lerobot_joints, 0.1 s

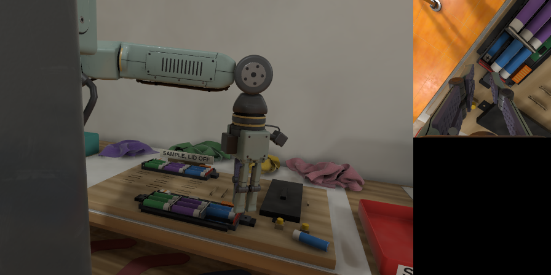R joints -40 107 84 121 72 87 -25, 598 -154 84, 0 1 -100, 83 55 1, 23. Torso joints 617. Base. Camera 66 -214 316, 95 25 -20, 26 -96 5
{"j1.pos": -40.2, "j2.pos": 107.0, "j3.pos": 83.8, "j4.pos": 121.4, "j5.pos": 72.5, "j6.pos": 86.8, "j7.pos": -25.0, "grip.pos": 19, "t1.pos": 617.3, "forward.pos": 0.0, "left.pos": 0.0, "turn_left.pos": 0.0}

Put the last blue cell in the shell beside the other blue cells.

{"j1.pos": -36.3, "j2.pos": 108.7, "j3.pos": 85.3, "j4.pos": 120.2, "j5.pos": 71.7, "j6.pos": 84.4, "j7.pos": -50.9, "grip.pos": 20, "t1.pos": 618.7, "forward.pos": 0.0, "left.pos": 0.0, "turn_left.pos": 0.0}
